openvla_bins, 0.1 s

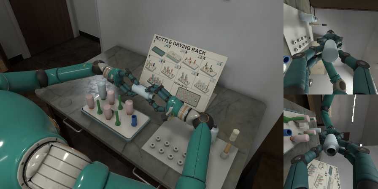R 33 2 811, -78 -42 46, 2 -76 -65, 36, tips 0 -28 145, 12 26 147, -12 25 146. L -24 -30 843, 77 42 -47, 1 -75 -66, 32, tips 0 25 145, 12 -25 147, -12 -23 147. Base. Camera 1508, 1 -75 -66

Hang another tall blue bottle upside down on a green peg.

138 133 123 127 129 127 91 128 125 128 128 131 128 128 131 128 121 126 130 137 127 134 35 128 128 128 128 129 128 128 128 128 128 128 128
